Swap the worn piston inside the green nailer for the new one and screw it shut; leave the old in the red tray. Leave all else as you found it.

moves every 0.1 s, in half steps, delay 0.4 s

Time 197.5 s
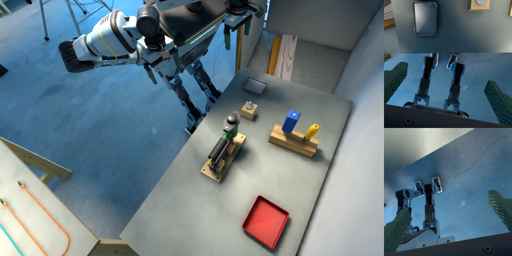C558 R454635396500600501426501433110e380602395 L530642442501600499426500432110e582604495

hold
R500494500 L500494500e503510490
R499482502e498482501 L499480502e506520479
R499466502498500499500e496466505 L498466501e505514474
R500452500e498454508 L498454499498500499500e499504475
R498446499e497450510 L499446502e496494478
R498450501e497452510 L499450502e494486486
R499460502500500500500e496456507 L500460500e492482490
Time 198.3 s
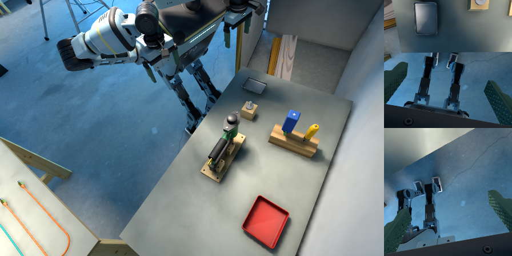C558 R454630396500600500426500433110e380598396 L529637442501600499426500432110e583607491

R500462500e496456505 L500462500e492480492
R500460500e496452507 L500460500e491476494
R502462501e495450509 L500462500e491478495
R502470499e498452508 L501470498e492482498
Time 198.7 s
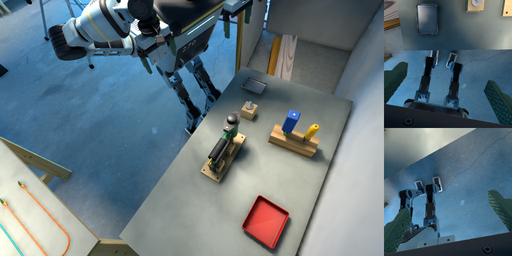C558 R454620396501600500426500433110e380587398 L529627443501600498426500432110e582604488

R503484497502500501500e497460503 L502486499502500501500e495484503
Re501480498 L503500497
R501504498
L500502500
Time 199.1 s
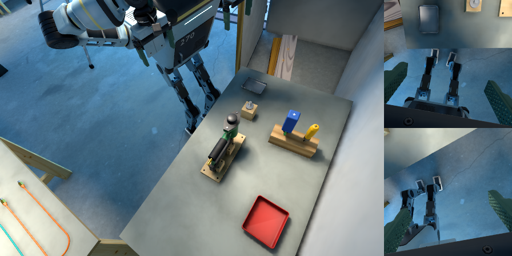C558 R454611396500600500426500433110e379577400 L529618443501600498426500432110e580600487

hold
R499496502
B500499501
B500496503
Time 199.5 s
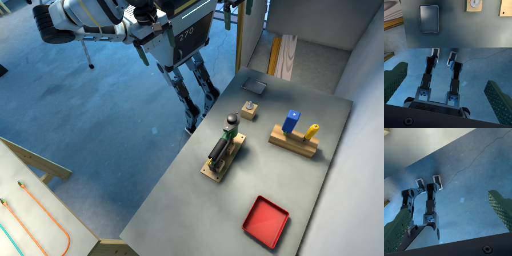C558 R454612395500600501426501433110e379575399 L530619442501600499426500432110e580599488

B501491506
B501485510
B501480513
B502475516
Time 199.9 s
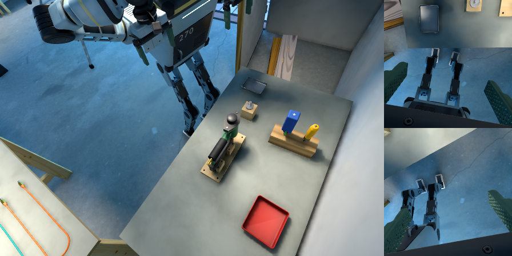C558 R455612395500600501426501432110e379574398 L530619442501600499427500432110e580599488

B503472519
B503469522
B503467523
B503465524
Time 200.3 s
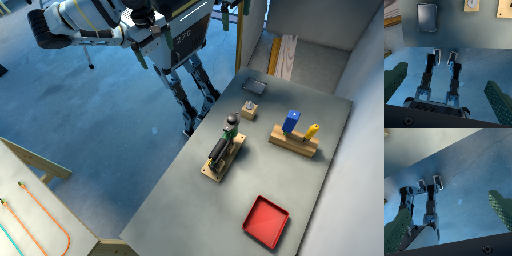C558 R453612389500600501429501430110e378574389 L526619439501600499429500429110e575599486

B503464524
B503465524
B503466523
B503468522
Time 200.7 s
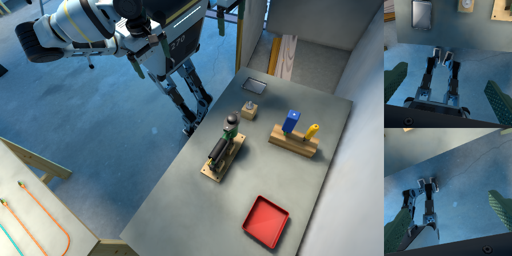C558 R451612376500600501435501424110e376574373 L520619432501600499435500424110e566599483

B502471520
B502474518
B502478515
B501483512
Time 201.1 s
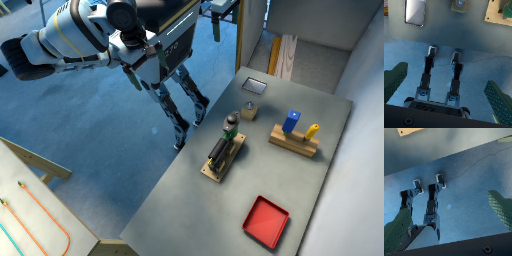C558 R450612366500600501440501420110e376574356 L516619425501600499440500420110e557599479

B501488508
B500493504
B501497501
B504495500
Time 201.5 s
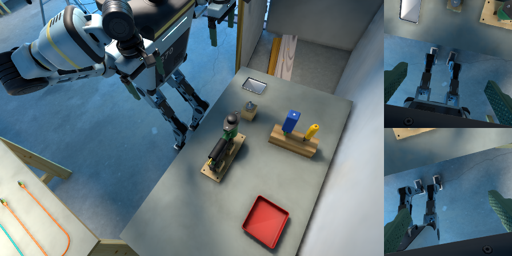C558 R450612358500600501443501418110e376574345 L512619421501600499444500417110e551599477

B508490500
B512483500
B515477500
B518473500
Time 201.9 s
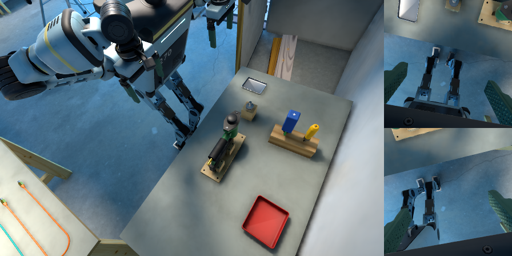C558 R450611356500600500444501417110e376574342 L512619420501600499444500417110e550599475

B521470500
B524467500
B525465500
B525465500
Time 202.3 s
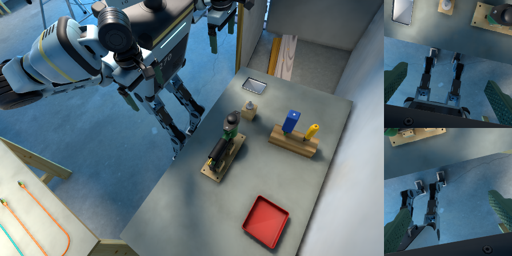C558 R450612345500600501444501417110e376574331 L512619408501600499444500417110e550599464

B523466500
B522468500
B521471500
B518475500
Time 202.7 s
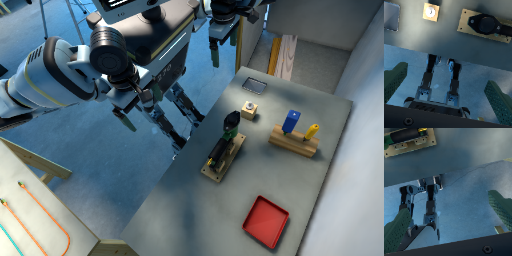C558 R451612326500600501444501417110e377574312 L513619389501600499444500417110e551599445

B515478500
B511483500
B507490500
hold
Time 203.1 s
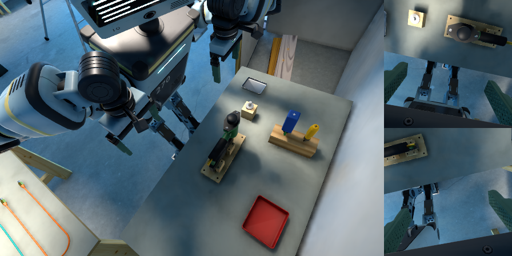C558 R451612310500600501444501417110e377574296 L513619373501600499444500417110e551599429

hold
hold
hold
hold
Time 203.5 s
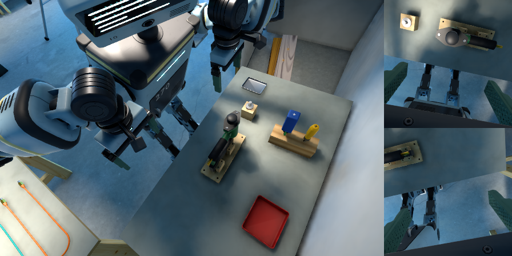C558 R451612304500600501444501417110e377574290 L513619367501600500444500417110e551599423

hold
hold
hold
hold
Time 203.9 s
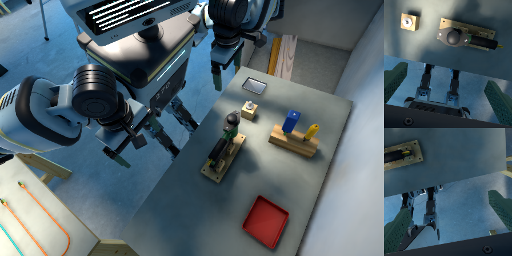C558 R451612304500600501444501417110e377574290 L513619368501600499444500417110e551599424

R499502498
R496502493501504498500
R495502488501506498500
R492504483503508497500e484512500
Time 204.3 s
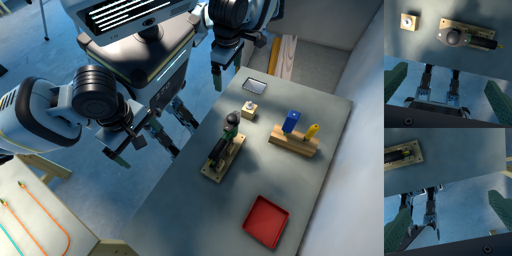C558 R451612304500600501444501417110e377574290 L513619368501600499445500417110e551599424

R489508480504510495500e477516500
R486510475504512495500e476524498
R485514473504512495500e476530496
R485518471506514493500e475536493
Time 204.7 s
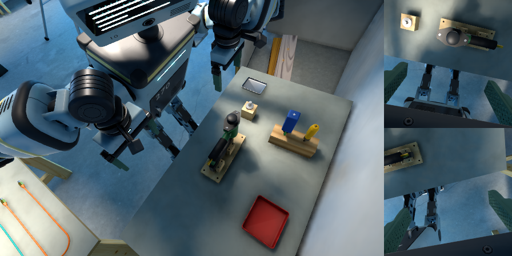C558 R450612302502600502441502419110e375577290 L513619367501600499444500417110e551599424

R485520471506514493500e473540493
R486526469508514492500e475546491
R488530470510514492500e476552489
R489534472510514492500e482554489
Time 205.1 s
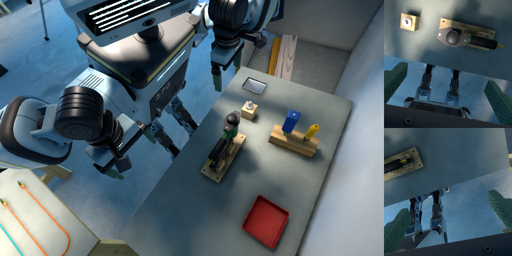C558 R446616296507600505433508426110e369583289 L513619368501600499444500417110e551599424

R494540476510512494500e483560487
R499542479512510495500e492560485
R507546483512510493500e500564484
R514550487512508493500e507570481
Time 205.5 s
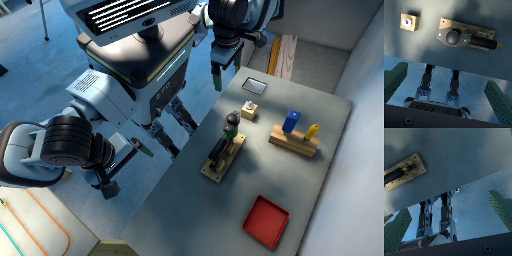C558 R444622290513598511427517434110e364595286 L513619367501600499444500417110e551599424

R521552493512504495500e516568479
R527552499511500497500e525562478
R535550508511498499500e532558475
R541550515511496499500e546556477
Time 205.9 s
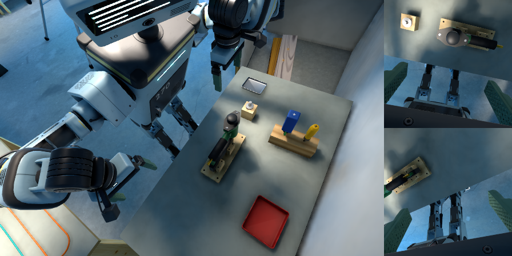C558 R445634286519596521423528442110e364609283 L513619367501600499444500417110e551599424

R549542520506492500500e550552476
R553544525504490501500e560546477
R556538530502488501500e566538479
R557532534499486502500e567528481
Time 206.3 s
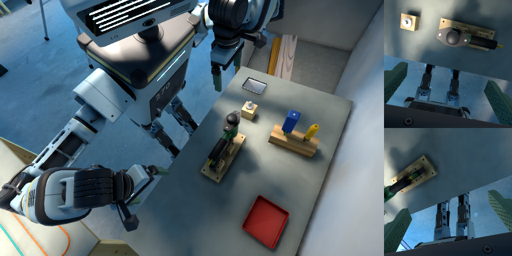C558 R452644287520594528425533443110e371623278 L513619367501600499445500417110e551599424

R556530538497486503500e571518482
R556524538493484502500e573510485
R552522539491484502500e572504489
R548518538491484504500e569496492
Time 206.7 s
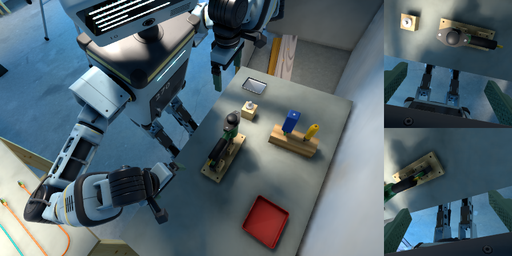C558 R465653294516594531429533437110e385632273 L513619367501600499445500417110e551599424

R544516537488484505500e568490494
R540512534486486505500e566484495
R535512530484486504500e561482498
R530510527485486502500e554480500
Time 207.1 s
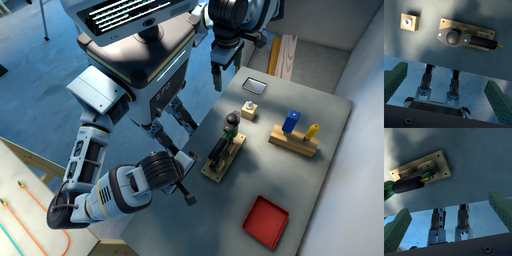C558 R476658302509596527437527427110e401633270 L513619367501600499445500417110e551599424

R525506523485488502500e551478504
R521506520485490502500e545478504
R521504516487492503500e540476505
R515504512489492503500e534480505
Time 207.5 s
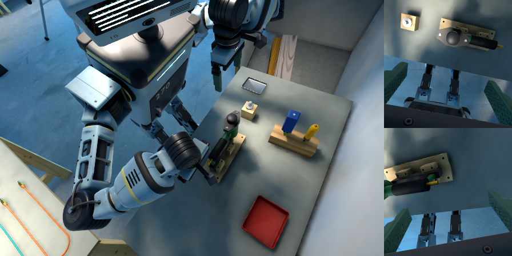C558 R484660309504599516445516418110e415628270 L513619367501600499444500417110e551599424

R512504509489494501500e524482502
R509502506490496499500e520484503
R507502504494496500500e515490504
R505500504496498501500e510492503
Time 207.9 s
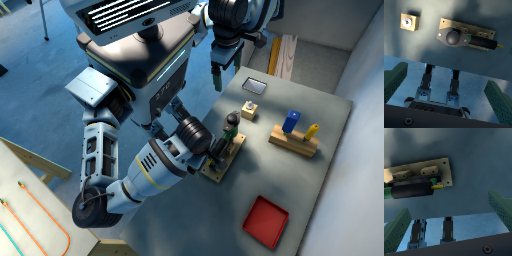C558 R489661313500600506451505413110e424624271 L513619368501600499445500417110e551599424

hold
hold
hold
L517512498500500500496e506500514
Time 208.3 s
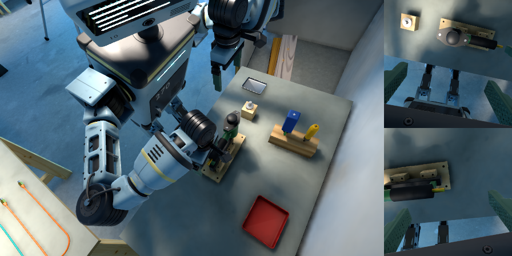C558 R490662314500600500453500412110e427621271 L513619368501600499444500417110e551598424

L536528495500498500490e512498530
L557544495e516490548
L571552492500498500493e514480556
L579558493e510484546
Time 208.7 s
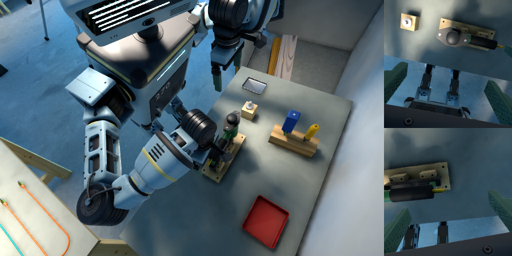C558 R490662314500600500453500412110e427621271 L516621367501600499445500417101e552599425

L579558493498496499493e513510535
L581560493e516534523
L581560491500498500492e514538516
L581560491500498500500e510532509
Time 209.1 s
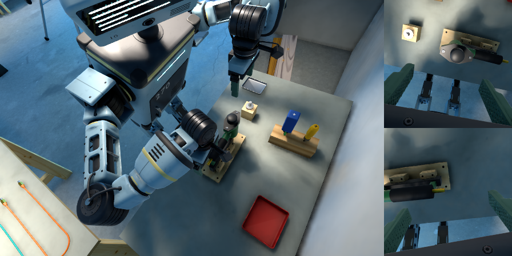C558 R490662314500600500453500412110e427621271 L531633366501600500446500416087e555596435

L579560491500496500493e509534506
L579562493
L579560493500498500494
L579558493
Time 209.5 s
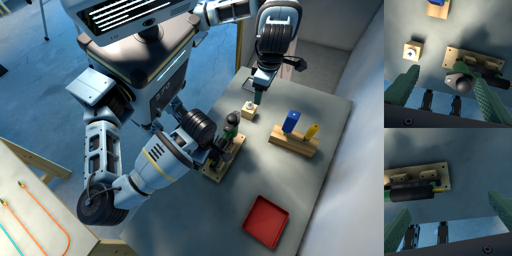C558 R490662314500600500453500412110e427621271 L547644364500600500447500415078e558603439

L572554493498498499497
L555544494
L536530495501498498500
L518512497501498498500
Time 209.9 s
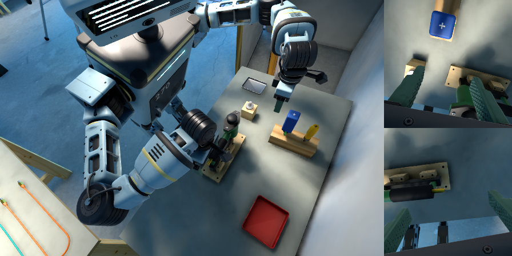C558 R490662314500600500453500412110e427621271 L564657363500600500449500414065e559611438

hold
hold
hold
hold
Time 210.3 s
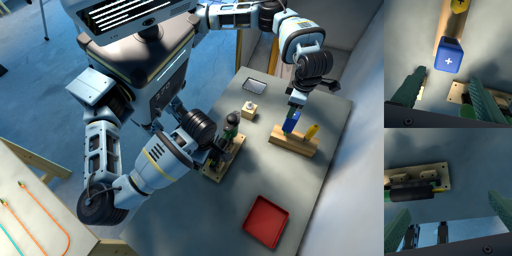C558 R490662314500600500453500412110e427621271 L573664362500600500450500413062e559614437

L511516497
L521534493
L516550494
L507554496
L500558500
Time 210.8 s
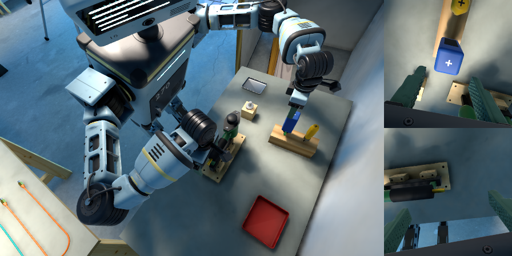C558 R490662314500600500453500412110e427621271 L574664362500600500450500413062e559615436

L498556499
L498552499
L500544500
L500524500
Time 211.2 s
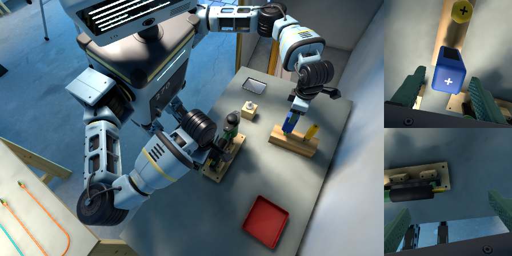C558 R490662314500600500453500412110e427621271 L576675361500600500450500413062e559621435

L500508500
hold
L500500500500500500460
L500500500500500500460
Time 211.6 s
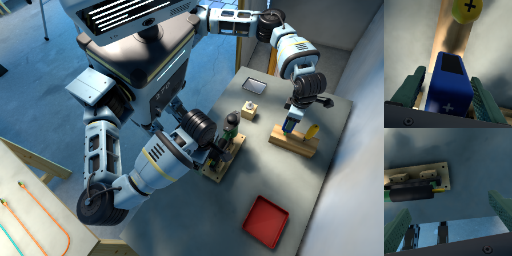C558 R490662314500600500453500412110e427621271 L576686361500600500450500413062e558625435

L500500500500500500460
L500498500498500499490
L498498499498500501490
L501498498499500502490
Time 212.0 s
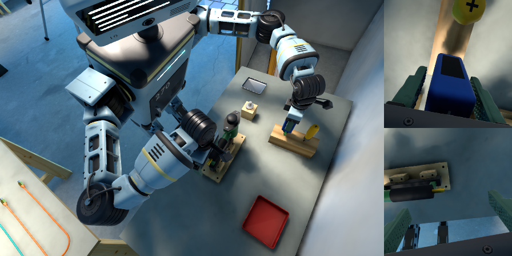C558 R490662314500600500453500412110e427621271 L576686361500600500450500413045e558625435

hold
hold
L498498499
hold
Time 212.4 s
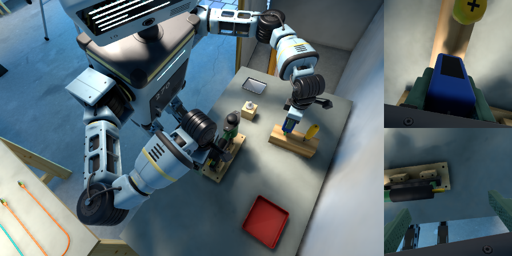C558 R490662314500600500453500412110e427621271 L576686361500600500450500413042e558626435

hold
hold
hold
L498476499
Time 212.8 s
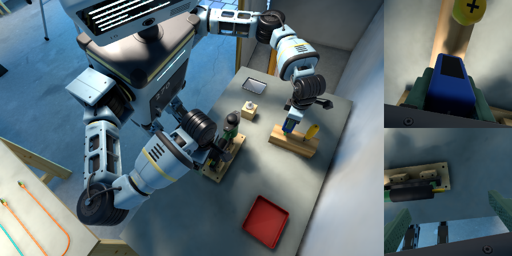C558 R490662314500600500453500412110e427621271 L576686361500600500450500413042e558625435

L498448499
L500420500
L500402500
L496394499
L488396499e496446501
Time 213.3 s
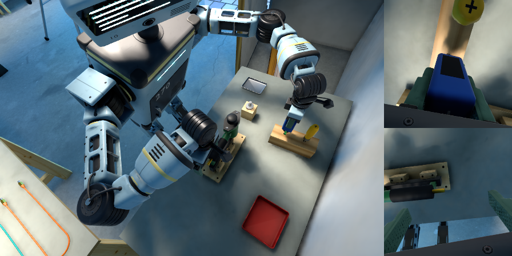C558 R490662314500600500453500412110e427621271 L576681361500600500450500413042e559623435

L460416495500502500500e495450496
L428432491
L410444488500502500500
L406448487500502500500
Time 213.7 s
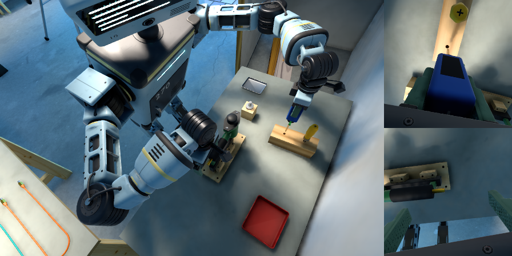C558 R490662314500600500453500412110e427621271 L575659361500600500450499413042e558612435

L408450487500502500500
L408450489502502501500
L406450489502504501500
L406448487
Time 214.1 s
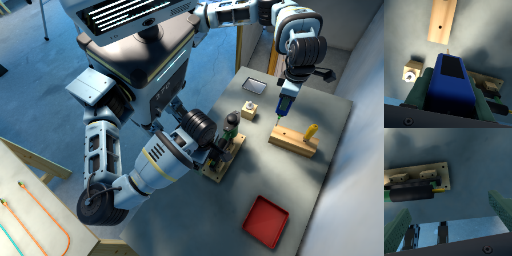C558 R490662314500600500453500412110e427621271 L557646358500600499449500414042e557605434

L406448487499502502500e475460468
L406450487499502502500e468440473
L410452488500502500500e464442473
L418456490e466456472
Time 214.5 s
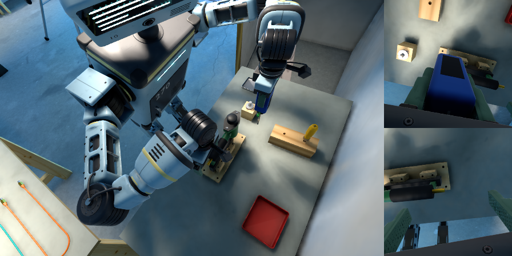C558 R490662314500600500453500412110e427621271 L537635356500600500447500415042e553598428

L438480491
L462494494500502500500
L482506497
hold
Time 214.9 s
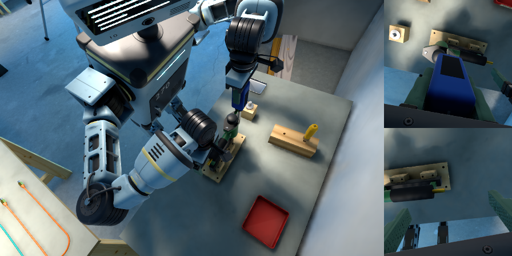C558 R490662314500600500453500412110e427622271 L517626353500600500446500416042e546588421

hold
hold
L499516504
L498532506
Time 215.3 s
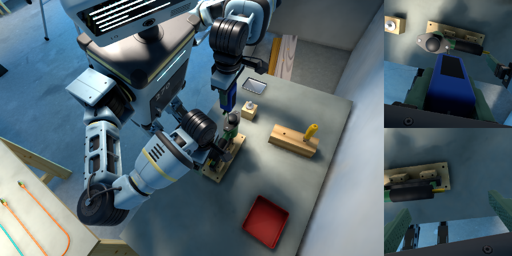C558 R490662314500600500453500412110e427621271 L512625352500600500445500416042e544586419

L500538506500502500500
L499532502
L500518500
hold
hold
